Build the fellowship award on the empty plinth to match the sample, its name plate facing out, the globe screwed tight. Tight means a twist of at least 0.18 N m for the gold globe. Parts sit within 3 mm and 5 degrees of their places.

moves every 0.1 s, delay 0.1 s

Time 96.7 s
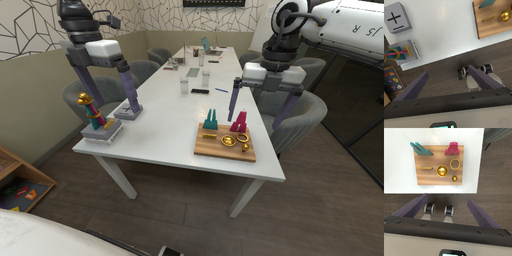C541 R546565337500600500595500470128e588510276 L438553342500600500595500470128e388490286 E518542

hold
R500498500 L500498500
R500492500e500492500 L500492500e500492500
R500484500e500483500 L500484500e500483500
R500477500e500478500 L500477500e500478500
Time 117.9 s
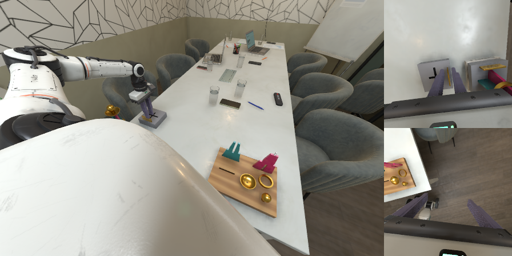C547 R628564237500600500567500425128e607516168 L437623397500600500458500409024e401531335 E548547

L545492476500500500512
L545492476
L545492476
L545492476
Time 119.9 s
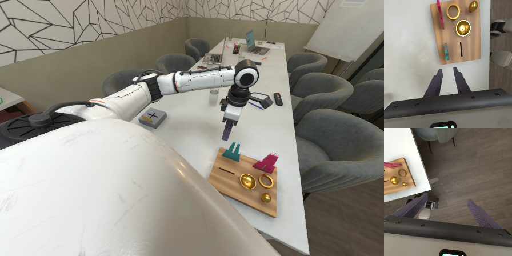C547 R628564237500600500567500425128e607516168 L539604342499600500458500409036e468552351 E548547

L518500490
L508501496
L503501499
hold
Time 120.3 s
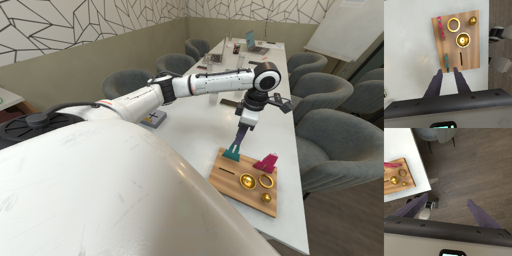C547 R628564237500600500567500425128e607516168 L545604338499600500458500409036e473553350 E548547

hold
hold
L499506501
L499513501
L500521500
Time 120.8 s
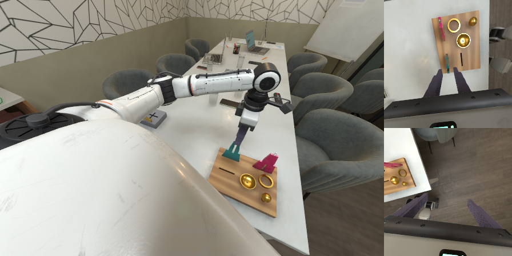C547 R628564237500600500567500425128e607516168 L545605338500600500458500409036e473553350 E548547

L501526500500499499500
L500525500
L499520501
L500512500
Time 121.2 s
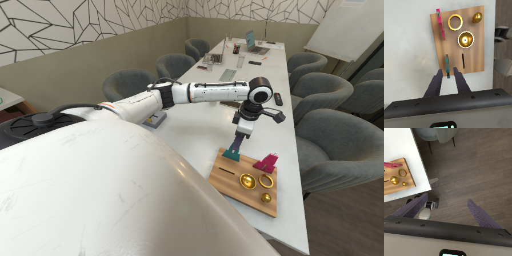C547 R628564237500600500567500425128e607516168 L545615339500600500459500409036e471558349 E548547

L500505500
hold
L500501500
L500501500500500500464
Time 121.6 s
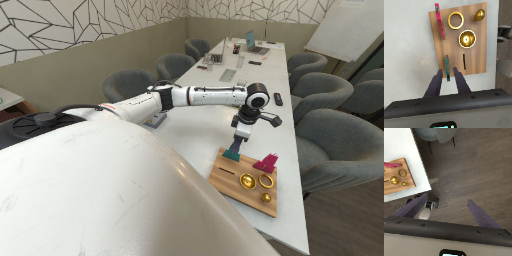C547 R628564237500600500567500425128e607517168 L545618339501600500459500409036e471559348 E548547

hold
hold
hold
hold
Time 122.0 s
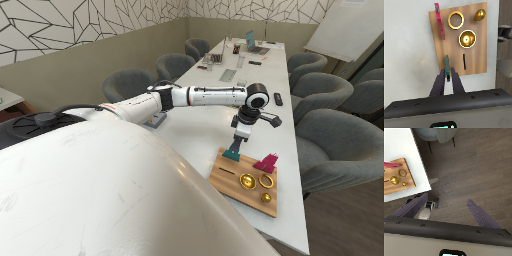C547 R628564237500600500567500425128e607517168 L545619339501600500459500409009e471559348 E548547

hold
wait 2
L500492500
L499484501
L493477505
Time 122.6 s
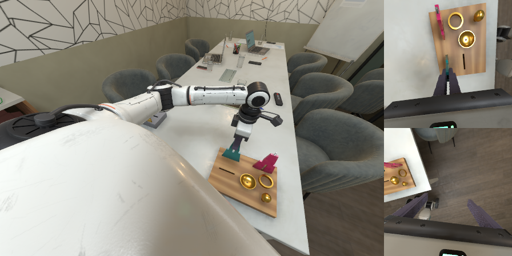C547 R628564237500600500567500425128e607516168 L545616339501600500459500409007e471559348 E548547

L484475511e486484508
L472482519e472487509
L462492525
L457497528
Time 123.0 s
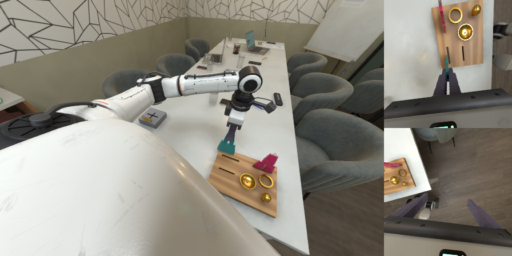C547 R628564237500600500567500425128e607516168 L536608345501600500459501409007e464554351 E548547

L456498529
L456498530
L456498530
L456498530
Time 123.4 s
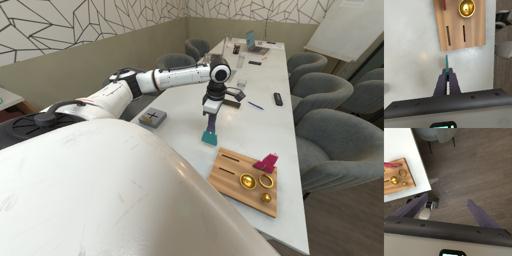C547 R628564237500600500567500425128e607516168 L516607358501600500459500409007e444551352 E548547

L456498529
L456498529
L456498529500500501500
L456498530
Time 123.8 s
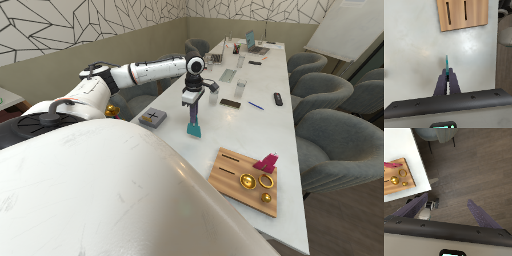C547 R628564237500600500567500425128e607516168 L497606371501600500459500409007e427546349 E548547

L455498530
L456498530
L456498529
L456498530
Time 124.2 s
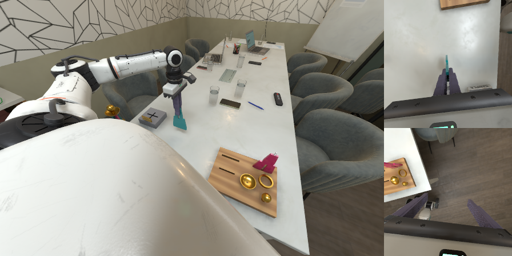C547 R628564237500600500567500425128e607516168 L477606384500600499459500409007e415540344 E548547

L456498530
L456498529
L456498530
L456498530
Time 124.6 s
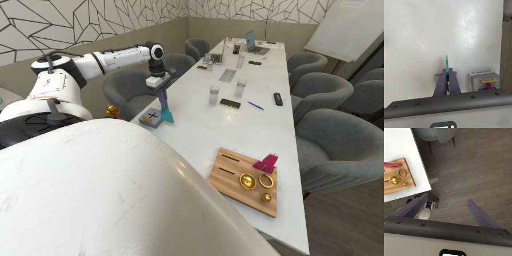C547 R628564237500600500567500425128e607516168 L457605397501600499459500409007e409537341 E548547

L457499529
L458500528
L462501526
L472506519
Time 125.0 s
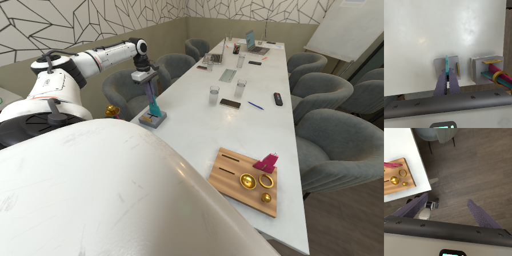C547 R628564237500600500567500425128e607516168 L438604410501600499459500409007e409536341 E548547

L483509512
L493508506
L498505502
L500503500
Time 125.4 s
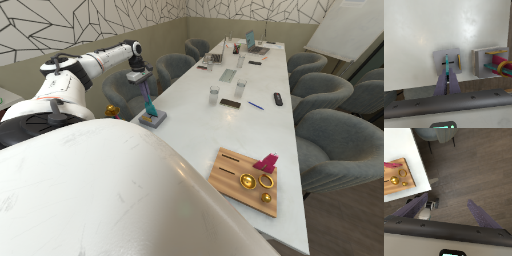C547 R628564237500600500567500425128e607516168 L432608414500600500459500409007e411538342 E548547

L500502500
hold
L501501500
hold
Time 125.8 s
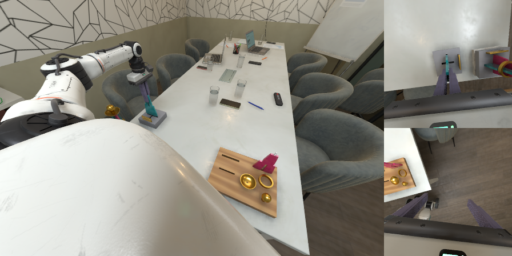C547 R628564237500600500567500425128e607516168 L431609414500600500459500409007e411539342 E548547

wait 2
L500500500
L500501500
L500503500500501499500
L501504500
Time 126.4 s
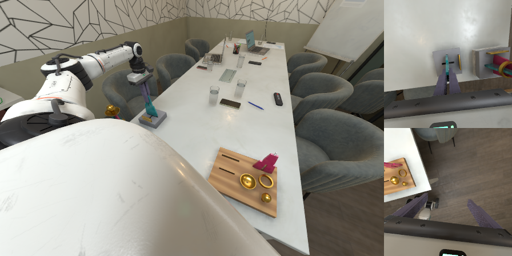C547 R628564237500600500567500425128e607516168 L432609414500600500459500409007e411539342 E548547

L500505500
L500505500
L500506500
L500506500
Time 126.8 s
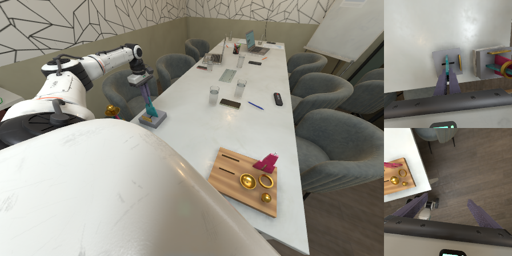C547 R628564237500600500567500425128e607516168 L432611415501600500458500409007e411539342 E548547

L500505500
L501505500
L501504500
hold
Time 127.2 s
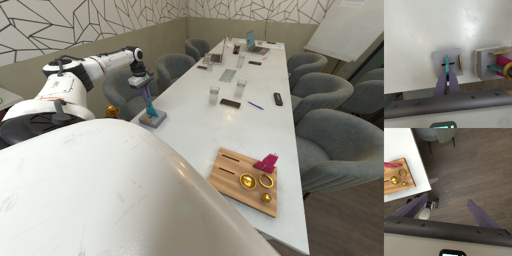C547 R628564237500600500567500425128e607516168 L432614414501600500458500409007e411540342 E548547

hold
L500502500499500500510
hold
hold
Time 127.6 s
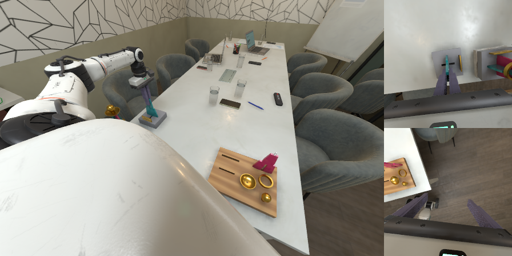C546 R628564237500600500567500425128e607516168 L432614415500600500458500409007e412540343 E548547

hold
hold
hold
L500495500500500500510
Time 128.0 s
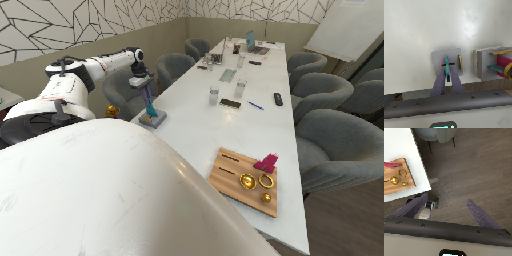C547 R628564237500600500567500425128e607516168 L432614414500600499458499409017e412540343 E548547

L500487500
L502474499
L505462497
L516465490
